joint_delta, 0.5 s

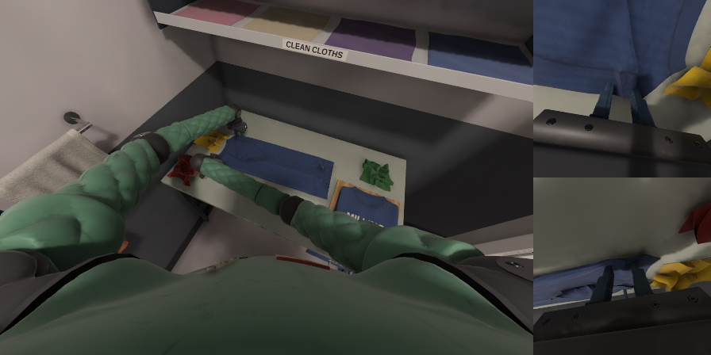R joints 32 -11 -62 63 -17 -83 85, 760 269 819, 60 -24 -76, 37 93 0, 29. L joints 59 20 -78 50 65 -65 10, 970 175 817, 11 -4 -99, 37 93 0, 28. Torso joints 919. Base. Head 0 58. Camera 133 5 1663, 52 0 -85, 0 -100 0

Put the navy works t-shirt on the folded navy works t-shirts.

R496508501510501498497488 L497498500503497501505488 B500500500 E500499
